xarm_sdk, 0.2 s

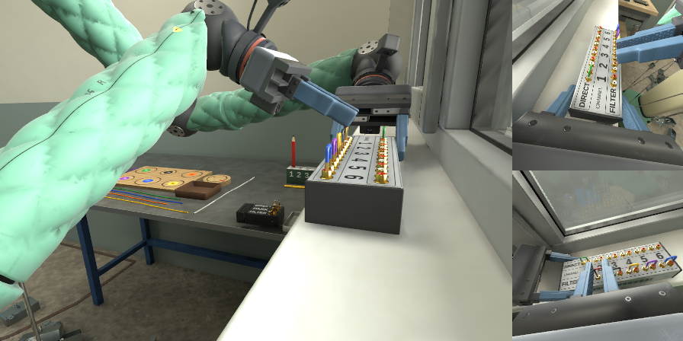R 611 257 331, 86 -9 -50, -10 -99 0, 16. L 642 317 276, -9 -82 -57, -99 11 0, 75. Camera 614 -126 367, -28 92 -27, 96 28 -4
right.set_servo_cartesian([611.4, 257.2, 331.2, -179.8, -60.0, -6.2])
right.set_gripper_position(124)
left.set_servo_cartesian([641.5, 316.5, 276.0, -179.9, -55.4, -96.2])
left.set_gripper_position(579)

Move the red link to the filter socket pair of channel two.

right.set_servo_cartesian([611.0, 257.6, 330.9, -179.8, -59.9, -6.2])
right.set_gripper_position(0)
left.set_servo_cartesian([640.8, 315.6, 270.7, -180.0, -55.2, -96.2])
left.set_gripper_position(501)
